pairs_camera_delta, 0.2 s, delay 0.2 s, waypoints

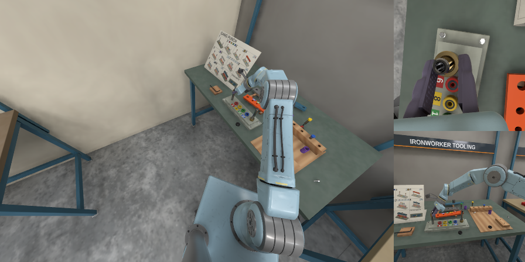R 269 -278 888, -45 10 89, 67 -62 41, 26. Camera 699, 0 -54 -84

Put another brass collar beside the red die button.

position x=+1 y=+33 z=+49 rotation rx=-0.2 ry=+0.2 rz=-0.1 grip=-25
